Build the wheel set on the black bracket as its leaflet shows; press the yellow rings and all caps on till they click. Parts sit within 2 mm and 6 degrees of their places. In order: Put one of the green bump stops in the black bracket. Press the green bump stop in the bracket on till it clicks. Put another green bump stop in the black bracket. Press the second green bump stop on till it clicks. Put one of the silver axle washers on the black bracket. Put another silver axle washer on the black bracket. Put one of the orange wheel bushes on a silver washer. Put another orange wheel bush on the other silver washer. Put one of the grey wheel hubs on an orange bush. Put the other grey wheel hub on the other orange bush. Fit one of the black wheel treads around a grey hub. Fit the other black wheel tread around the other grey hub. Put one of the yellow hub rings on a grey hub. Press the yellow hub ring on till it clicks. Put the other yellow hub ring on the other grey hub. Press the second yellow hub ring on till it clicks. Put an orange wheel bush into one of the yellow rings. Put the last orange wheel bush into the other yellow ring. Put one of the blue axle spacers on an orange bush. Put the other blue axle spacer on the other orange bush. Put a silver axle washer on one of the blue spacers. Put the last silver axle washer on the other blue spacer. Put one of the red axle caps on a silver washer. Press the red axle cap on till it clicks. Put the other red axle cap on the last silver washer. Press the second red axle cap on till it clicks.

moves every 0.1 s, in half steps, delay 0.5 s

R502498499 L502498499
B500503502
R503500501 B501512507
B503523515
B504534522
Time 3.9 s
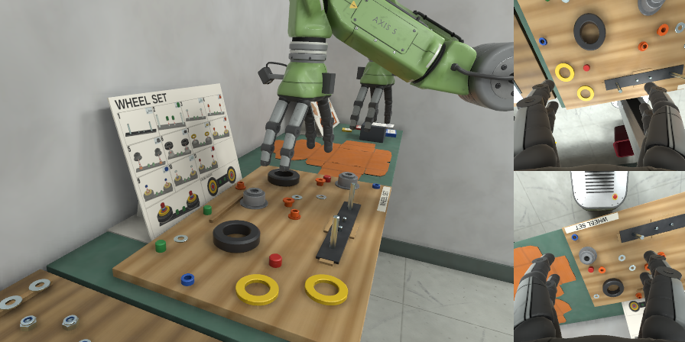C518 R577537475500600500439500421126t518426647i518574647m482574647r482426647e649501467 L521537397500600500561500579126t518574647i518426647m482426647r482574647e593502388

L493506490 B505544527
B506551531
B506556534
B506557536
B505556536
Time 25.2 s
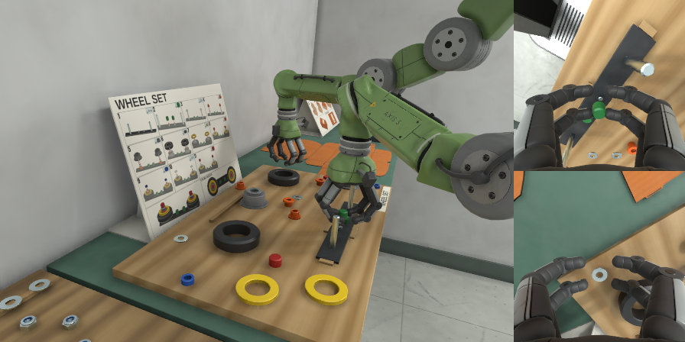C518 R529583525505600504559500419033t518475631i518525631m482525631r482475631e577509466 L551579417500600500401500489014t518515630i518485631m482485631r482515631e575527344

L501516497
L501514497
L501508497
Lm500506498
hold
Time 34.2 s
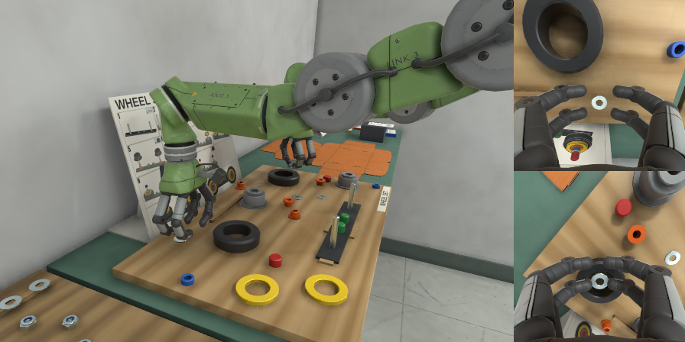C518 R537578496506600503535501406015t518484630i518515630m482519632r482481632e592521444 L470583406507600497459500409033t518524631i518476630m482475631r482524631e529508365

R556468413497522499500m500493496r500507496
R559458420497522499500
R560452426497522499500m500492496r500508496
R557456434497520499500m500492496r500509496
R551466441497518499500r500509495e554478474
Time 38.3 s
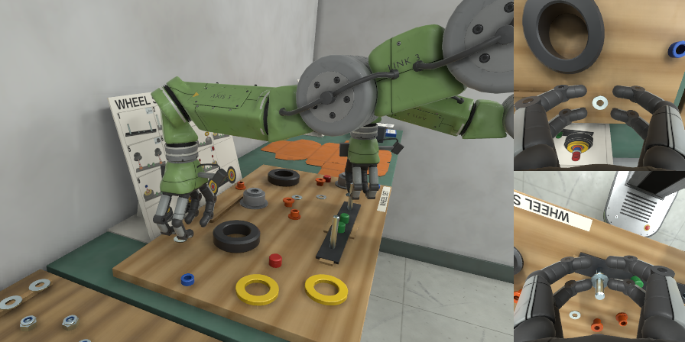C518 R567582448507600499493499400016t518484630i518516630m482519631r482481631e632522415 L471583406507600497459500409033t518524631i518476630m482475631r482524631e530509365

R502500499
Rm500475484r500524485 L501506497
L500520496
L498528496
Rm500474483r500524484 L501530497
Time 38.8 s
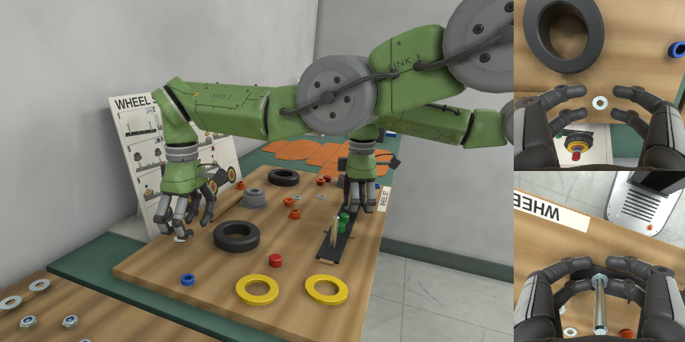C518 R567587448506600499493500400016t518484630i518516630m482519631r482481631e633523415 L471583406507600497459500409033t518524631i518476630m482475631r482524631e529508365

Rr500525484 L501520497
L501510497
Rm500473482
Rr500526483 L502502499
L502502499500500500500
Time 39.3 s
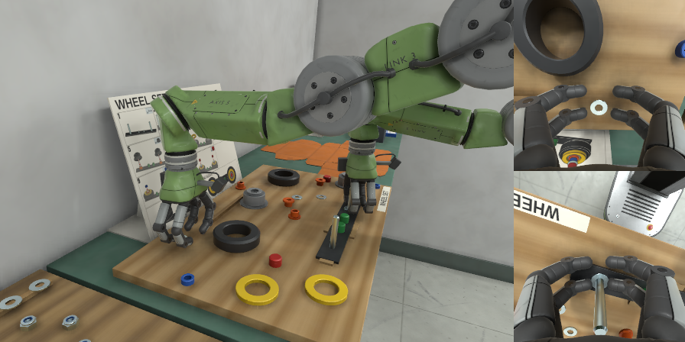C518 R567587448506600499493500400016t518484630i518516630m482519631r482481631e633523415 L470588406507600497459500409033t518524631i518476630m482475631r482524631e528509366

Rm500472481
Rr500527482
Rt500494500i500507500m500478483r500521484 Lt500496500i500505501m500505501r500495501
R502498499t500488501i500511500m500483485r500515486 Li500505500
Rm500485485r500513486 Lt500496500i500505500r500495500
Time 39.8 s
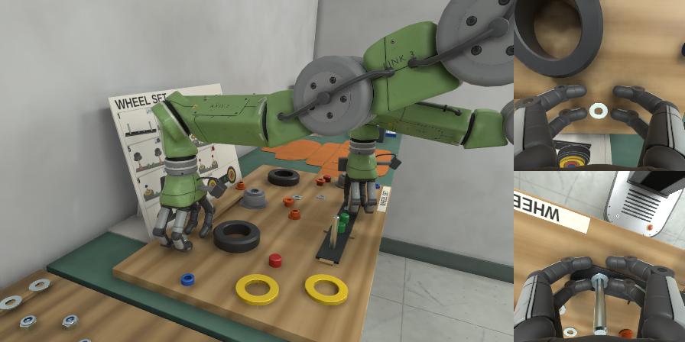C518 R567587448506600499493500400016t518484630i518516630m482519631r482481631e633523415 L470589406506600497459500409033t518524631i518476630m482475630r482524630e528509365

Rt500494500m500487487r500513488 Lt500497500i500505500m500505500r500495500
Rm500488489r500512490 Li500504500m500505500r500495500
Rm500489492r500511492 Lt500497500
R502490499m500490494r500509494 Lt500501500m500501500r500499500
R500474500m500491496r500508496 Lt500500498i500503498m500504498r500496498
R498452501501502502500m500493497r500507497 Lt500499498i500505497m500506497r500494497
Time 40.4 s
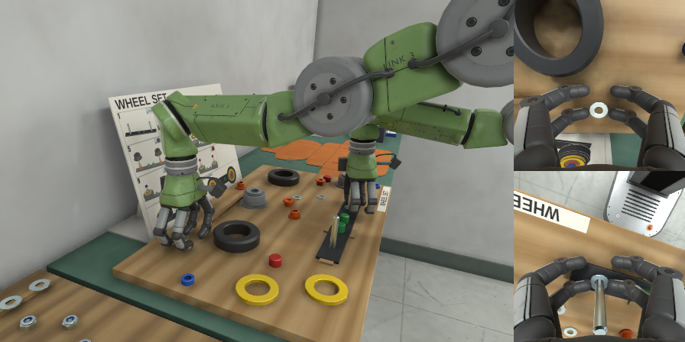C518 R567587448507600499493500400037t518473631i518526630m482519627r482480627e633523415 L470589406506600497459500409024t518520631i518481631m482479631r482520631e528509365

R496432502501502508500m500494498r500506498
R480426509504504514500m500496499r500504499 L503496497t500498499i500504498m500507497r500493497
R454436520503506516500m500497500r500503500 L503488497m500508497
R431454532504508520500m500501502r500496503 L506472499500502500500t500498499i500503499r500492496
R416476538505508522500m500509505r500491505 L513454501500506500500m500509496r500491496
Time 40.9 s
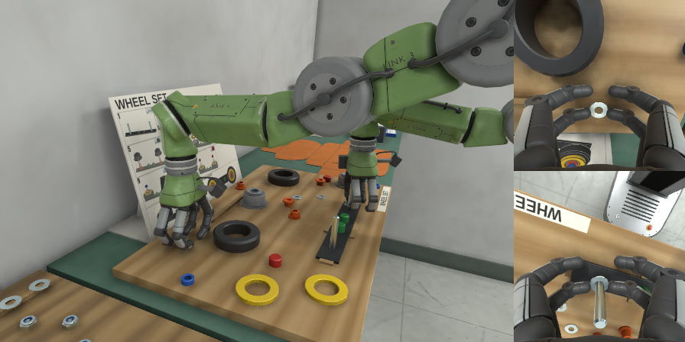C518 R567585448506600499493500400039t518472631i518527630m482519626r482480626e633523415 L470589406506600497459500409019t518519631i518484630m482481630r482518631e528509365

R410492539505508522500m500510504r500490504 L534442498500508500500t500498499i500503499m500510495r500490495
R408500540504508524500 L563436495500510500500
R411506541506508524500m500504501 L588444492499512498500m500510496
R411508541506508524500e473508514 L603458492499514498500e573528473
R408508540506508524500e452518525 L612474491499514498500t500502503i500492504m500504500r500497500e539516485
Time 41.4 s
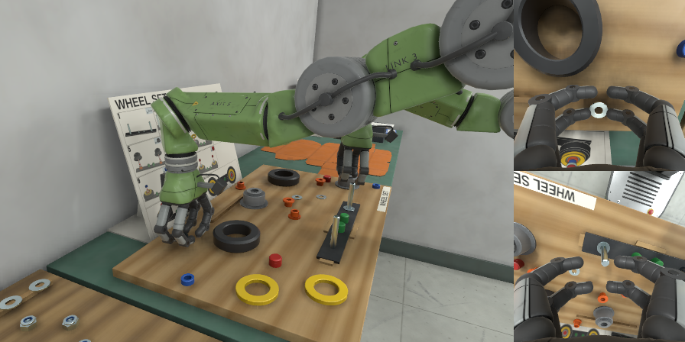C518 R558569452494600502488501401039t518472631i518527630m482517626r482483626e629520416 L470587406506600497459500409011t518516628i518490627m482481630r482518630e529509365

R406508540506508524500e470516515 L614482492499514498500m500505500e575520466
R406510540506508524500e452516525 L614488492499514498500r500496500e543512479
R408510540506508524500 L613488490499514498500t500500501m500505499
R408510540507508525500 L613488490499514498500m500505498
R408510540507508525500 L614486492499514498500m500506498r500494498
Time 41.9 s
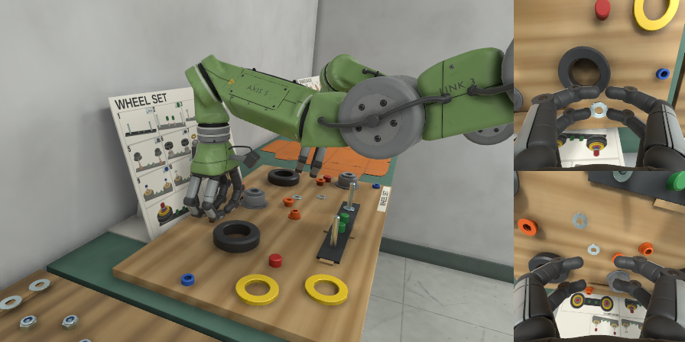C518 R532569463474596507481502402039t518472631i518527630m482527630r482473630e615523423 L488572405505600497450500413006t518514628i518492627m482481631r482518630e545515359

R416514536506508524500 L612486493499514498500m500506497
R427520532504508520500 L607488491499514498500m500507497r500493497
R446524521504506515500 L588490492500510496500
R472528510503504512500 L566494496500508496500r500492496
R492522501 L538496497m500508496
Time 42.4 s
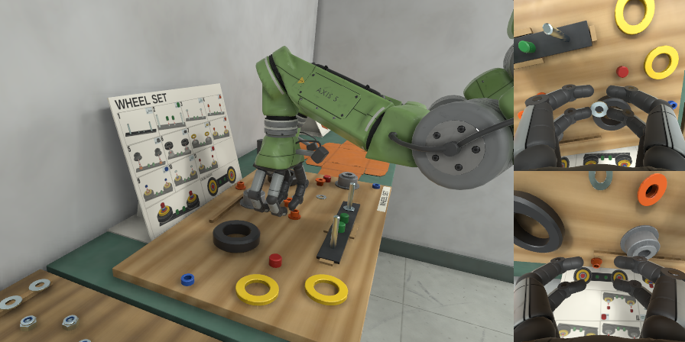C518 R504572476454588514472501404039t518472631i518527630m482527630r482473630e599526432 L520568403504600496438499421016t518516631i518485630m482482632r482519632e568519346

R502512499 L516498497r500491496
Lm500509495r500491495
hold
L502500499r500490495
Lm500510494r500489494
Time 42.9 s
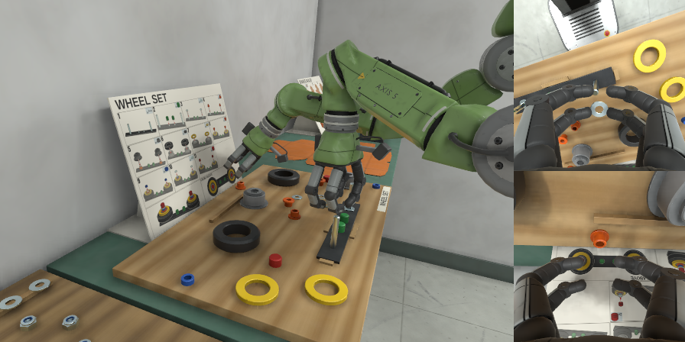C518 R489578482444580519467499406039t518472631i518527630m482527630r482473630e593527435 L543565401504600495431500428016t518516631i518485630m482482632r482519632e576517337

hold
Lm500511494
Lm500511494r500488493
Lm500512494
Lm500512493r500487493
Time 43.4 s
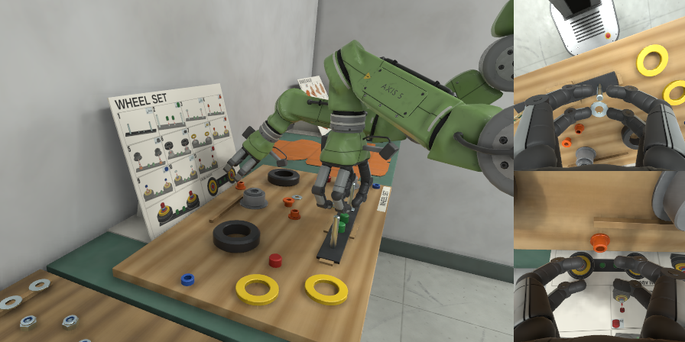C518 R489579482443580519467499406039t518472631i518527630m482527630r482473630e593527435 L544565401505600495431500428016t518516631i518485630m482482632r482519632e576517337

L503502497m500513493r500487493
L506510493r500487492
L507514491m500514492r500486492
L507514491
L506516493r500486492
L505518496m500515491r500485491
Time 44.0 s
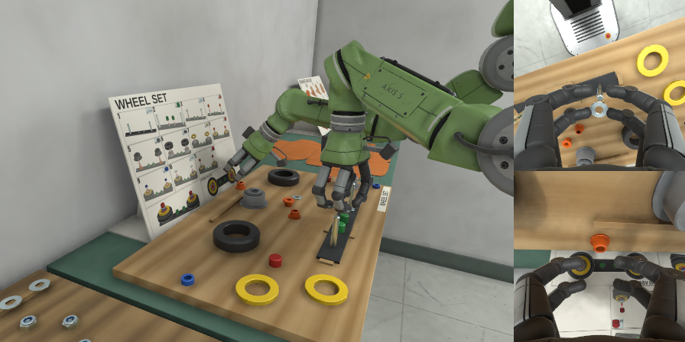C518 R489579482443580519467499406039t518472631i518527630m482527630r482473630e593527435 L544565401505600495431500428016t518516631i518485630m482481632r482519632e576517337

L502522499
L501532497m500516491r500484491
L502546499
L502562499m500517490r500484490
L501562497r500483490
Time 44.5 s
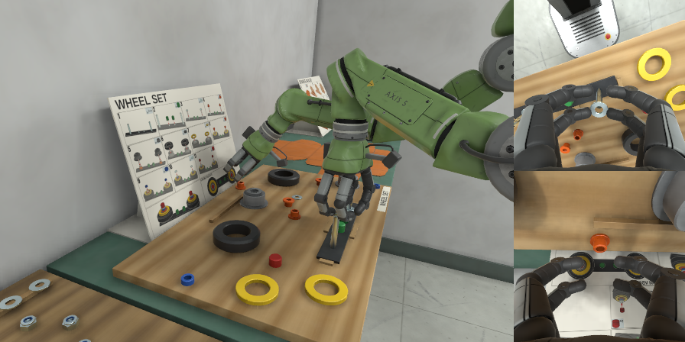C518 R489579482443580519467499406039t518472631i518527630m482527630r482473630e593527435 L545569400505600495431500428016t518516631i518485630m482481632r482519631e577519335

L501548497501500502500
L502528499m500518489r500482489
L502512499
hold
Lm500519489r500481489
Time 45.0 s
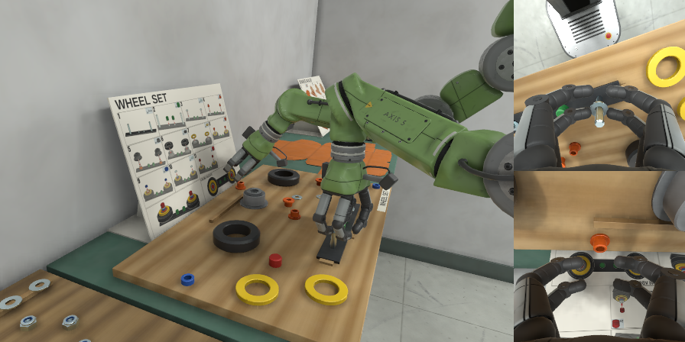C518 R489579482443580519467499406039t518472631i518527630m482527630r482473630e593527435 L545580400506600495431500428016t518516631i518485630m482481631r482519631e577523335

Lm500519488r500481488
R499506498t500507500i500495500m500495500r500505500 Lt500506500i500493500m500513489r500487489
R498520496t500513500i500489500m500489500r500511500 L501498497t500512500i500488500m500507491r500493491
R500526496i500489500m500489500r500511500 Lm500506491r500494491
R501522497t500499499i500499499m500498499r500501499 L502498499m500505493r500496493
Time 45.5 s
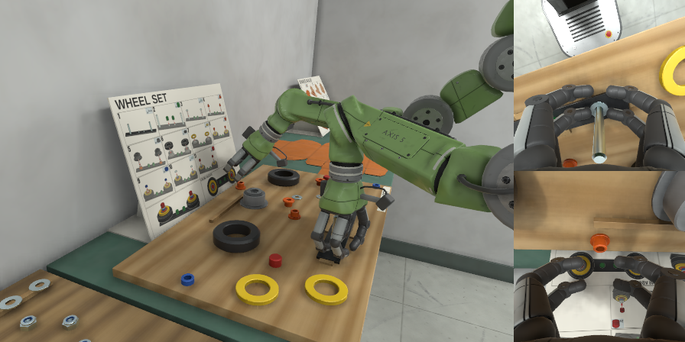C518 R489579482443580519467499406039t518472631i518527630m482527630r482473630e593527435 L545587400505600495431500428016t518516631i518485630m482481631r482519631e578525334

R502514499t500495500i500499500m500499500r500501500 Lm500503496r500497496
R502508499t500499500i500497500m500497500r500503500 L502498499m500502498r500498498
Ri500496501r500504501 L502490499m500501500r500499500
Rt500506500m500497500e498498501 L501476497m500499501r500501501e499500503
Rt500502499i500498499m500497499r500502499 L497456499m500498502r500502502
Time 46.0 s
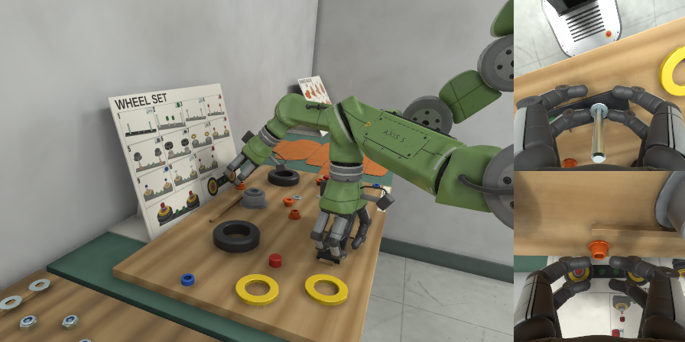C518 R488583482443580519467499406018t518484631i518518630m482518631r482482630e593528435 L545587399505600495431500428037t518527631i518474631m482481627r482519627e578525334

Rt500504498i500494497m500495497r500505497 L493436503501500502500m500495503r500504503
Rt500504497i500491495m500493496r500507496 L481428511503500503500m500494504r500506504
Ri500492496 L459434522503500503500m500494503r500506503
R504492498t500506498i500492496m500495498r500505498 L440450532503500503500m500496502r500504502
R504480498i500492497m500497500r500503500 L426468541
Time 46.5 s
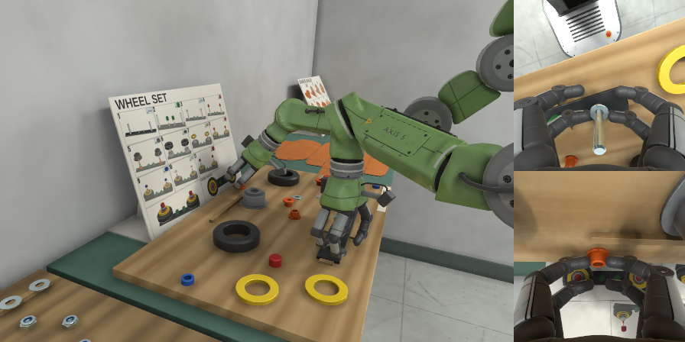C518 R488585482443580519467499406018t518482631i518516631m482515630r482484631e593528435 L545585399505600495431500428040t518528631i518473631m482480626r482520626e578525334

R518472490t500505499i500493498m500500501r500500501 L428490540502500504500
R541466480500502500500t500503499i500495498m500502502r500498502 L438512533502500506500
R567466469t500502499i500496499m500503502r500497502 L457526521
R583466460500502500500i500497499m500504502r500496502 L480528509503500503500
R592472456500504500500t500502499 L496522502
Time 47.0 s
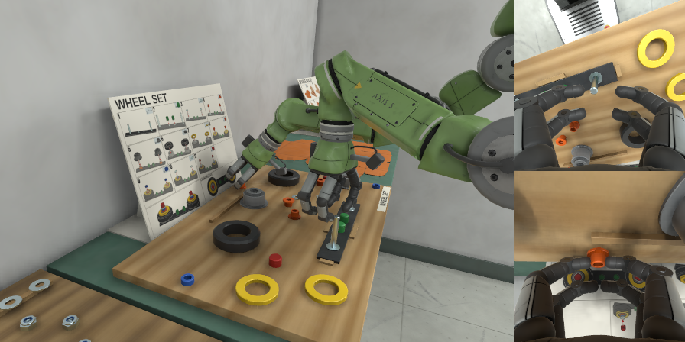C518 R489584482443580519467499406015t518484630i518514630m482508627r482491627e593528435 L537569404503600498431500428040t518528631i518473631m482473630r482527630e574520340

R594474455i500497499r500497501 L501512497
R595476457500504500500i500498499m500502501
R593476458t500501500 L500500500
R593476458500502500500
R595474457500504500500t500501499
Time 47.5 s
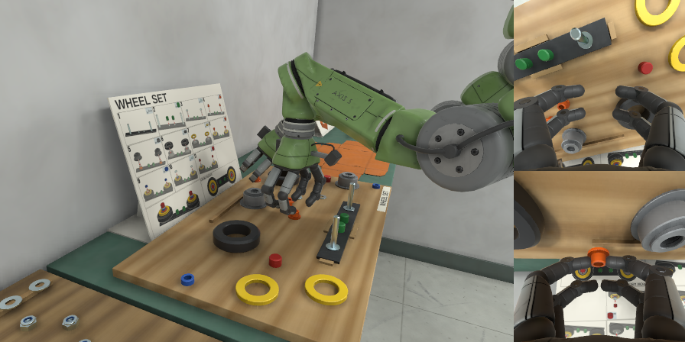C518 R501576476443580520466499406016t518484631i518515631m482510629r482490629e606529428 L522572412501600499431500428040t518528631i518473631m482473630r482527630e566521350

R594474455500504500500m500501500r500499500
R594474455500504500500
R592476456
R587478460500502500500i500498499
R571482467500502500500
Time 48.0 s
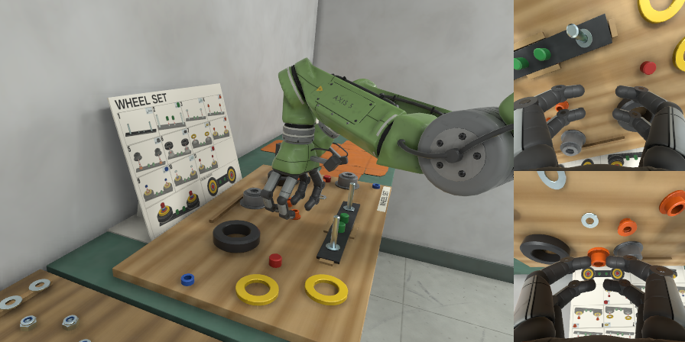C518 R527569465444580522463500407016t518483631i518516631m482512630r482487630e630527416 L522573412500600500431500428040t518528631i518473631m482473630r482527630e566521350

R551488476500502500500i500497498m500499500r500501500
R530494485t500502499i500496498
R511496495m500498499
R502498499
Ri500497499
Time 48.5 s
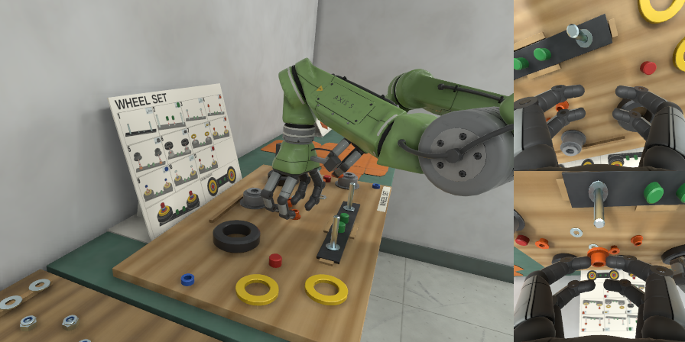C518 R553562453444580524460500408016t518483631i518516631m482513630r482486630e657515401 L522573412500600500431500428040t518528631i518473631m482473630r482527630e566521350

Rm500501500
Ri500498499
Rt500501500m500501501r500499500
hold
hold
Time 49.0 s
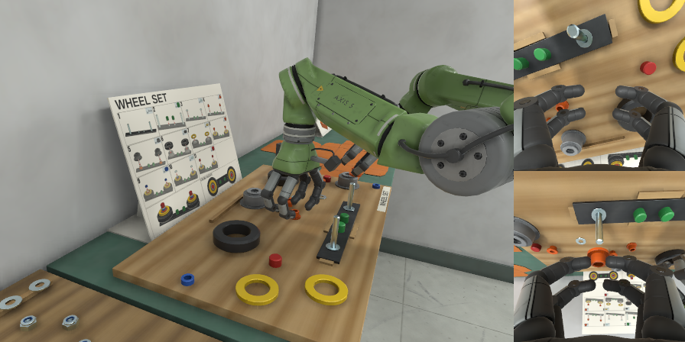C518 R558561451445580524459500409016t518483631i518515631m482512629r482487630e661513399 L522573412500600500431500428040t518528631i518473631m482473630r482527630e566521350

R499508498m500501500e500512504 Le500498500
R497516499i500498499e499514507
R497518499e499514507 Le500498500
R497516499
R497516499t500502499i500497499m500499500r500501500
